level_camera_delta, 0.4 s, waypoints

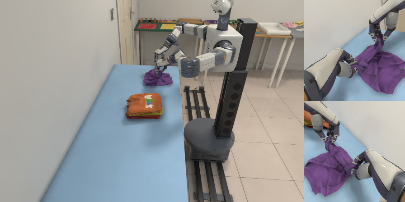R 60 703 1619, -10 97 -22, -87 -19 -45, 1, tips 16 41 123, 21 57 125, 4 57 125, -12 53 122, -28 55 110. L 69 704 1471, -13 97 21, 92 19 -33, 0, tips 15 -42 123, 21 -57 126, 4 -54 125, -12 -50 121, -27 -52 109. Base. Camera 816, 0 55 84, 100 -1 0

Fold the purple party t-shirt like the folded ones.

R523525500499501501499t500503499i500499500m500499500r500501500l500501500 L522525501501501501500t502496499i500506498m500502499r500500500l500500500 B500500500
